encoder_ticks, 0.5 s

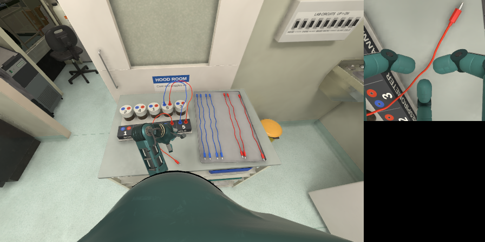R joints -18 10 121 -48 -105 -135, 433 8 996, 5 -14 -99, -61 78 -15, 25, tips 0 -21 137, 18 10 137, -18 10 136. Torso joints 765. Base. Head -8 54. Camera 102 -10 1650, 58 -8 -81, -14 -99 0
1845,2159,3427,1504,848,511,25,0,-21,137,18,10,137,-18,10,136,765,0,0,2048,1954,2667

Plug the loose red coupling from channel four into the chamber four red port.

1866,2141,3374,1614,881,348,25,0,-21,137,18,10,137,-18,10,136,765,0,0,2048,1954,2667
